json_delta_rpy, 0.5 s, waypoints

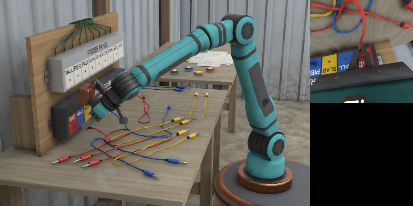R 838 389 77, 68 -18 -71, 25 97 0, 15. Camera 594 1914 637, -1 -95 -30, -100 1 -1

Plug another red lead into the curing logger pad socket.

{"arm": {"position": {"x": 13.0, "y": -3.1, "z": 0.6}, "rotation": {"roll": 0.0, "pitch": 0.0, "yaw": -0.1}, "grip": 0.07}}
